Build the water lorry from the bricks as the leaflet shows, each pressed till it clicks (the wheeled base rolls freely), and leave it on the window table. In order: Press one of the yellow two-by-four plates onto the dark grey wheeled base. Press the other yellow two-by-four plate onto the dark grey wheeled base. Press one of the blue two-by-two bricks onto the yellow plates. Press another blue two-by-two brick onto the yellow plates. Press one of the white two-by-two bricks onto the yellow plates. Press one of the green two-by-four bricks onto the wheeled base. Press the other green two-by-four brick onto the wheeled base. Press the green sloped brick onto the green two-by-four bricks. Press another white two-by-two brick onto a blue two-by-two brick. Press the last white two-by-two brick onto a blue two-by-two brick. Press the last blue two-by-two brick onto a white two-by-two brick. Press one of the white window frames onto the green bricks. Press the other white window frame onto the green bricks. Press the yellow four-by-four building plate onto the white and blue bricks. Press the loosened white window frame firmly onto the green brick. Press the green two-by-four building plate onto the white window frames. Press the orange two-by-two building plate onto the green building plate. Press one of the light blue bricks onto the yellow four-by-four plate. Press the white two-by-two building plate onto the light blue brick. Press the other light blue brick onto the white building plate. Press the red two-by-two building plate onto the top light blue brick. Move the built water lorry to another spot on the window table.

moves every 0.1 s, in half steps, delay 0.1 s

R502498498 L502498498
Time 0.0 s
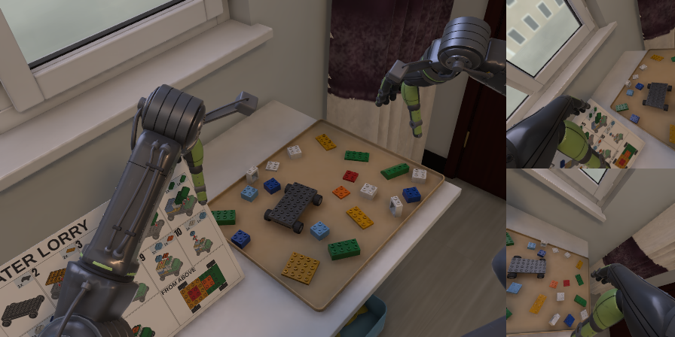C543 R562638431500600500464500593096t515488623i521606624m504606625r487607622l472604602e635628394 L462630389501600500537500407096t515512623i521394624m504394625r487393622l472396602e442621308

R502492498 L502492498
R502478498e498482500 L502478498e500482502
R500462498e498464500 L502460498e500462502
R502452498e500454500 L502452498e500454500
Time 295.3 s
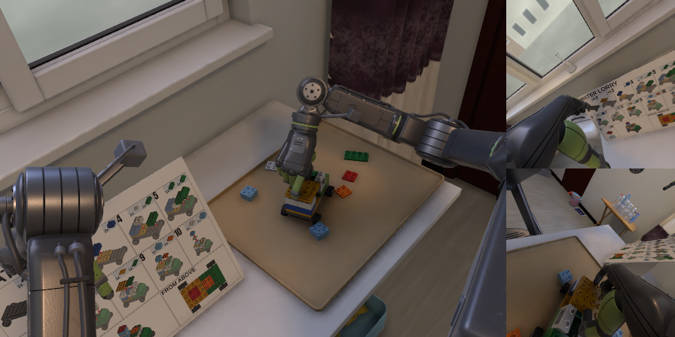C543 R513688434499600500457500410029t515518607i516580608m507545563r490543556l478542551e587660432 L431618335501600500584500446096t515512623i521394624m504394625r487393622l472396602e462610258

R502508500
R502514500504500498500
R502524500
R502534500506502495500
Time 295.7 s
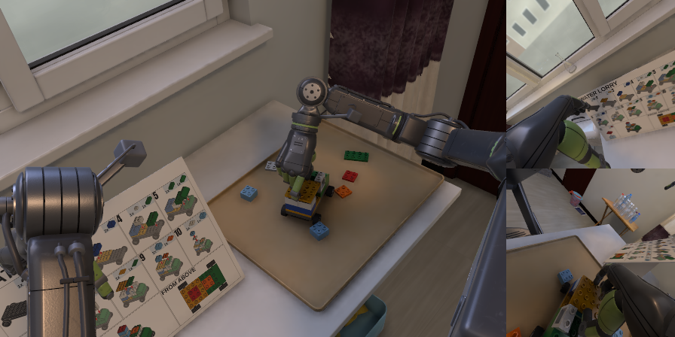C543 R513688434499600502457501410029t516518607i516580607m507545563r490543556l478542551e587660432 L431618334501600500584500446096t515512623i521394624m504394625r487393622l472396602e462610258

R502542500508502495500t501514497
R502542500507500493500
R502536504507500493500
R505536506498502498500
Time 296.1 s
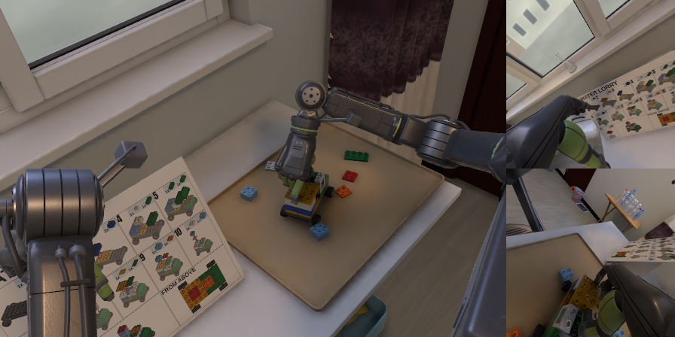C543 R513689433500600506457505410030t516518606i516579605m507545563r490543556l478542551e586661432 L431618334501600501584500446096t515512623i521394624m504394625r487393622l472396602e462610258

R505534506490502501500
R505518506490500499500
R502502504
R502500502
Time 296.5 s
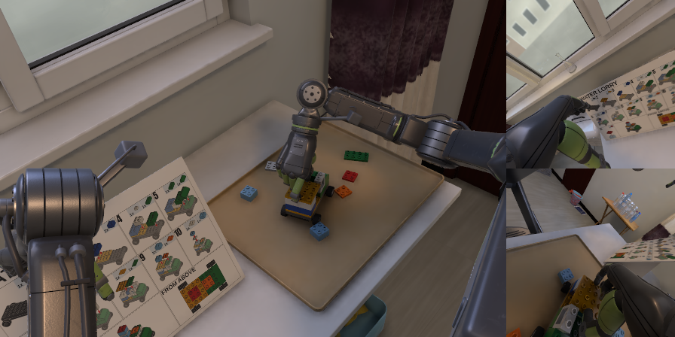C543 R513689434500600501457501410029t515518606i516579606m507545563r490543556l478542551e587661432 L431619334501600500584500446096t515512623i521394624m504394625r487393622l472396602e462610258

hold
R502502498
hold
hold
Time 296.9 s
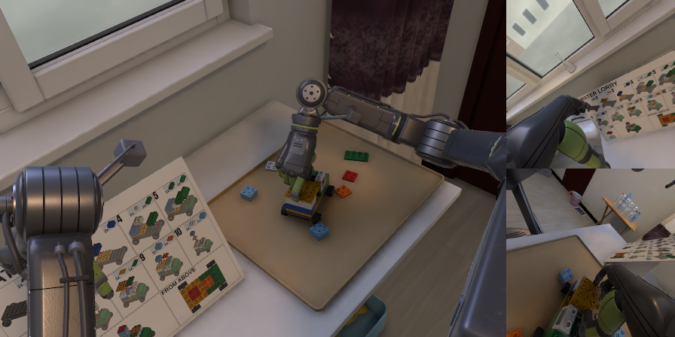C543 R513689434500600501457501410029t515518607i516578607m507545563r490543556l478542551e587661432 L431619335501600500584499446096t515512623i521394624m504394625r487393622l472396602e462610258

hold
hold
R500500500t502515496
R500498500t501510499i501488499m500499503r500499502l500499501
